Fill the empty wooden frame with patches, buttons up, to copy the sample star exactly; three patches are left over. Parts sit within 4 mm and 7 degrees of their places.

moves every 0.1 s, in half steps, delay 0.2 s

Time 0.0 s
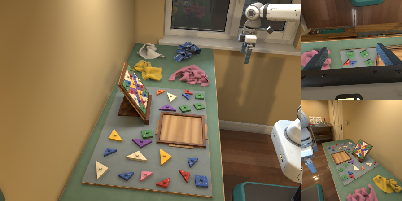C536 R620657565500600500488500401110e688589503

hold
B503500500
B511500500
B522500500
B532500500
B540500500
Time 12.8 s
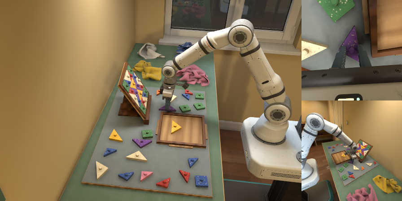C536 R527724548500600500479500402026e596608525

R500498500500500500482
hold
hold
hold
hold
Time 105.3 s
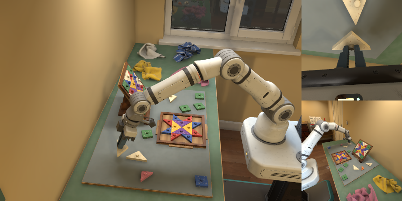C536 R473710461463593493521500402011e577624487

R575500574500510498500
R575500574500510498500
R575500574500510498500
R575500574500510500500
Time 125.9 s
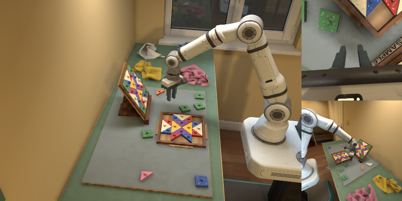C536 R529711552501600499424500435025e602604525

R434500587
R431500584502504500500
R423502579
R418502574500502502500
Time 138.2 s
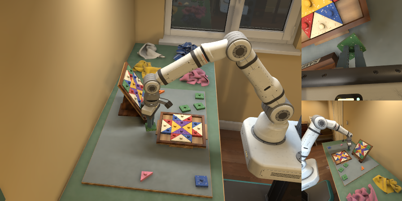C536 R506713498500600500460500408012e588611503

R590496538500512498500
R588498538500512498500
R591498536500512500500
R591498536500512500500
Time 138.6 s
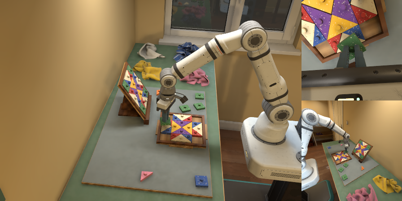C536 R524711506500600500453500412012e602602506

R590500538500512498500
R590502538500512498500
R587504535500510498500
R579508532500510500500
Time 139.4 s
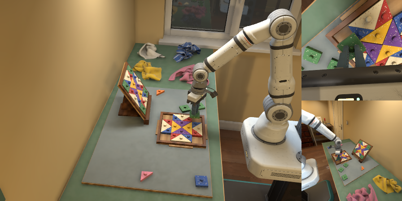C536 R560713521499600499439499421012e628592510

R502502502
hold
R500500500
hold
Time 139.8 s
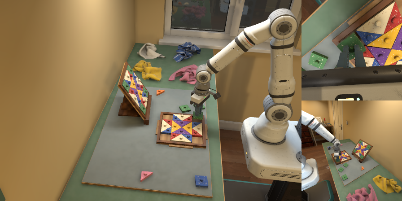C536 R564715523501600500438500422012e628592511

hold
R498512500
R498524500
R498528500
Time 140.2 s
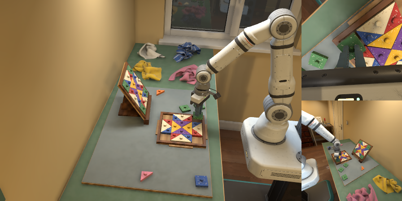C536 R564716523501600500438500422012e628592511

R498524498
R498516498
R498512500
R500506500
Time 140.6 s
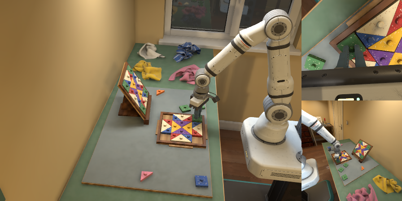C536 R563721523501600500438500422012e624593511

hold
hold
R500500500500500502514
hold
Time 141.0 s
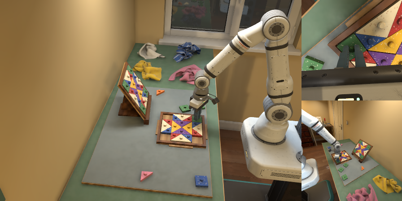C536 R563722523501600500438500422012e622593512

hold
hold
hold
hold
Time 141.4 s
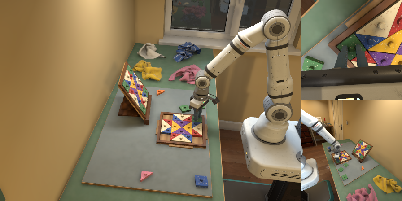C536 R563722523500600500438500422022e623593512

R500496500
R500482500
R502466502
R504458519500498498500
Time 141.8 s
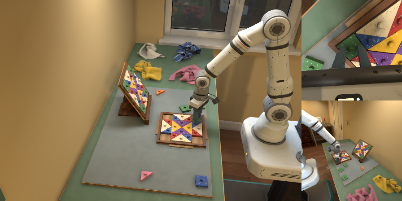C536 R563722523500600500438500422026e623593512

R508460540500496498500
R512472562500494500500
R518482577500492500500
R520492587502492500500
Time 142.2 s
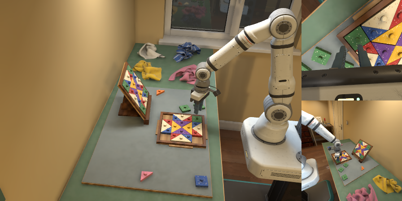C536 R564713529500600500440500420026e629592511

R519496591502492500500
R519498591500490498500
R520500594500490498500
R520502594502490500500
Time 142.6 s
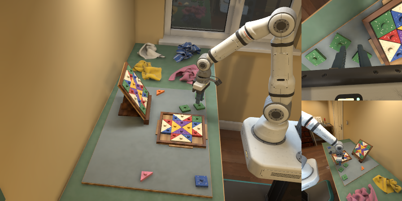C536 R567712545499600500444499417026e631592515

R519504591502490500500
R518508585502492498500
R516516576502492498500
R511524557
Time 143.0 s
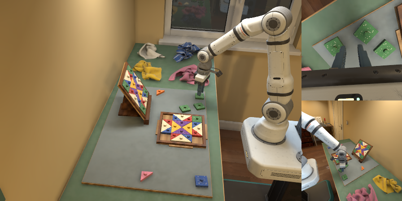C536 R572712567500600499451499413026e628593523

R507526538502496500500
R502518519
hold
R500502500
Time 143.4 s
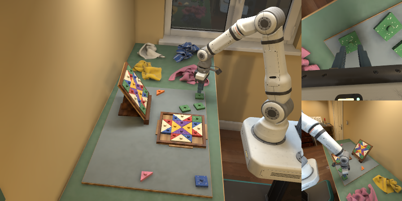C536 R574717578500600500454500411026e624596530

R500500500500500500500
R500500500
hold
R500502500
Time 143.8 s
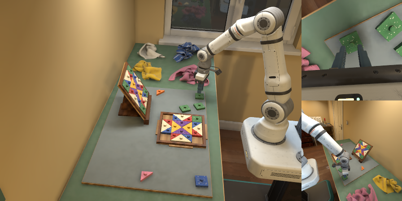C536 R574717578500600500455500411026e624596531

R500516500
R500532500
R500532500
R500522500
hold
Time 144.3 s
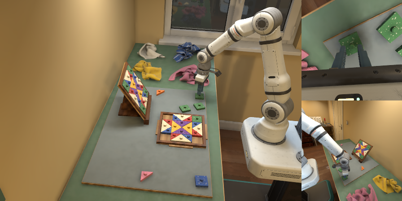C536 R574721578500600500454500411026e622597533

R500502500
hold
hold
R500500500500500500482
hold
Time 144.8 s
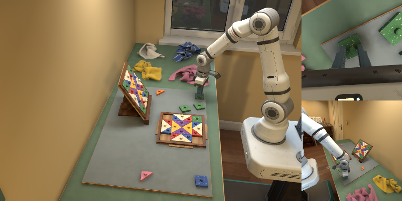C536 R574724578500600500454500411026e621598534

hold
hold
hold
hold
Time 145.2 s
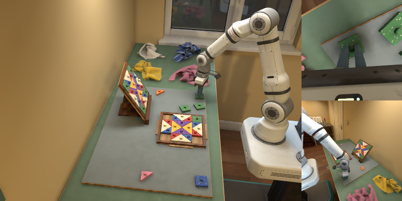C536 R574724578500600500454500411011e621598534

R500486500
R500462500
R498448487
R496448467
R490460445
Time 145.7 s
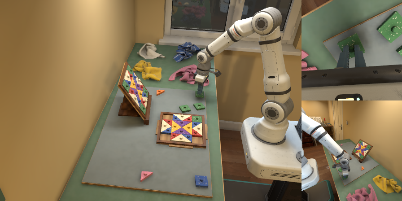C536 R574718578500600500454500411011e622597533

R486476424
R485488411
R484494403
R483496401498502500500
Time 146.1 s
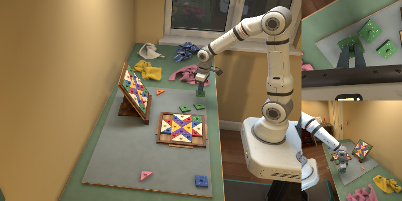C536 R572711564500600501455501411011e628593523

R481498398
R481500398
R483500399
R483500399
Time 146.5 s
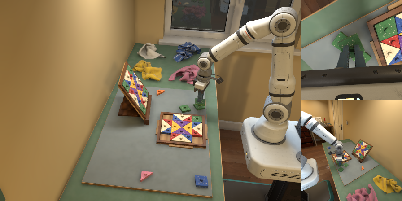C536 R568711543501600501454501411011e632591515

R481500398
R481500398
R481500398
R481500398
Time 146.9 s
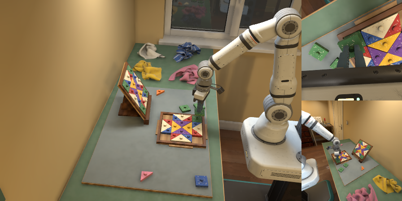C536 R565711521501600501454501411011e633591510

R481502398
R482506403
R485510409498502502500
R488516426
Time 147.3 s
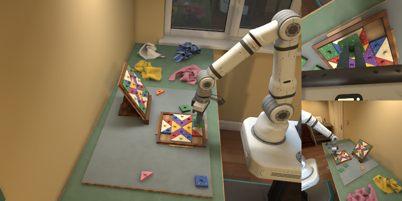C536 R562711500501600501454501411011e631591505

R490524449
R494522470
R496512487
hold
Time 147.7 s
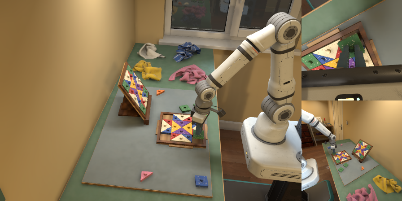C536 R560715486500600500453500412011e626592501

hold
hold
R502512502
R502522502
R500526502
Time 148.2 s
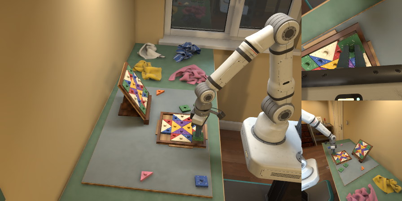C536 R559716485500600500453500412011e624593500

R500522502
R500518502
R500512502
hold
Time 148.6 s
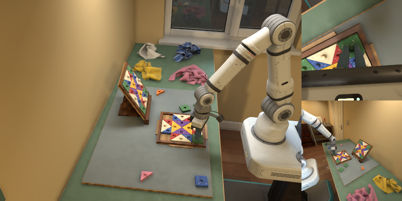C536 R559721485500600500453500412011e621594500

R500500500
hold
hold
R500500500500498500515
hold
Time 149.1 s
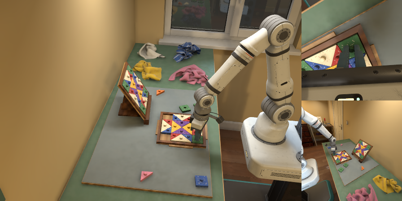C536 R559722486500600500453500412011e619594499

hold
hold
R500500500
hold
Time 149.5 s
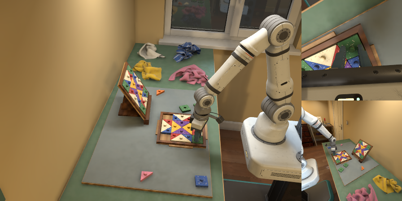C536 R559722486500600500454500411026e619594499

R500490500
R500474500
R502460511
R506458530500498500500
R510466553500496500500
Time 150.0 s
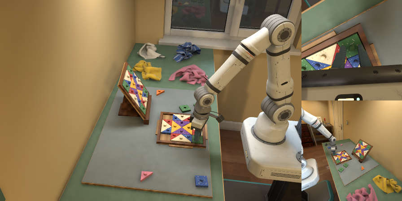C536 R559720486500600500454500411026e621594500

R514478574500494500500
R516488587502494498500
R516494593502494498500
R516498595500492500500
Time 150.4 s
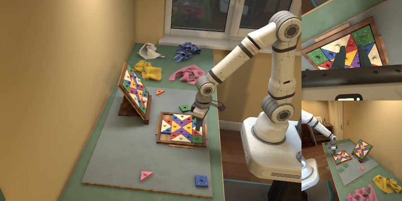C536 R561713496500600499456499410026e629592504

R518498597500492500500
R518500597502492500500
R518500595502492498500
R518502597502494498500
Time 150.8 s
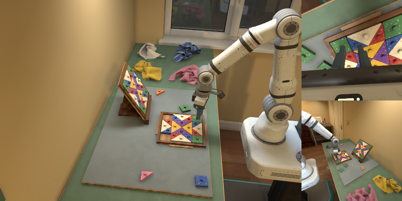C536 R564712516500600499461499408026e633591508

R518502597502494500500
R516506593502492500500
R514510584502492500500
R511518569502494498500
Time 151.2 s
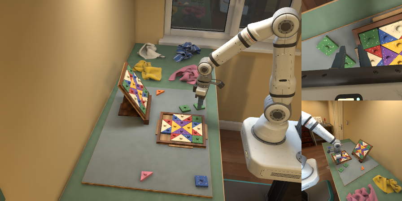C536 R568712537500600499466499406026e632591513

R508526551
R504526529
hold
hold
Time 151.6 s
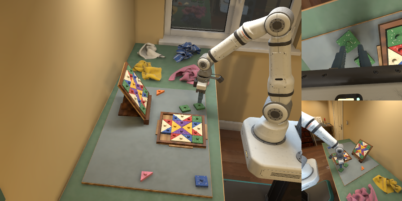C536 R570715552500600500470500405026e628593519

R500500500
hold
hold
hold
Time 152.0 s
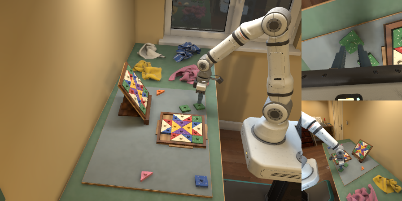C536 R570717553500600500470500405026e627593520

R502516498500498500500
R500534500
R500532500
R500520500
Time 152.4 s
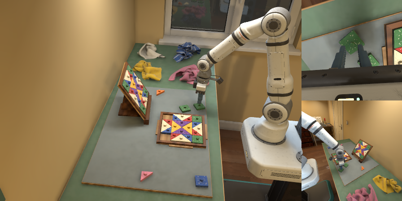C536 R570718553500600500470500404026e626593521

R500510500
hold
hold
hold
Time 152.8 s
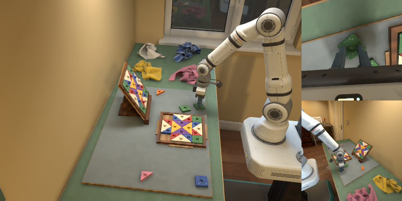C536 R570724553500600500471500404026e622595523

R500500500500500500482
R500500500
hold
hold
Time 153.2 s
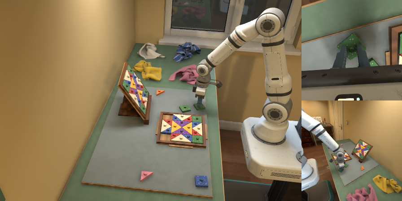C536 R570724553500600500471500404018e622595523

R500494500
R500474500
R498452498500502500496
R482446488500506502500
